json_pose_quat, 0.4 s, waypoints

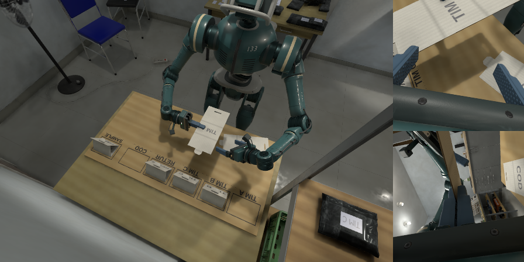R 428 -36 199, 1 100 0, 1 0 -100, 1. L 474 115 204, -31 -77 -56, -77 55 -32, 110. Base. Camera 929 168 1050, -47 -22 -85, -42 91 0
{"right": {"position": [0.428, -0.036, 0.199], "rotation": [0.709, -0.706, 0.002, -0.007], "gripper": 0.001}, "left": {"position": [0.474, 0.115, 0.204], "rotation": [0.329, 0.339, -0.815, 0.335], "gripper": 0.110}, "base": [0.000, 0.000, 0.000]}

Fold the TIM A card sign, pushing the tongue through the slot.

{"right": {"position": [0.445, -0.035, 0.214], "rotation": [0.709, -0.705, 0.003, -0.005], "gripper": 0.000}, "left": {"position": [0.447, 0.077, 0.189], "rotation": [0.484, 0.485, -0.549, 0.479]}}
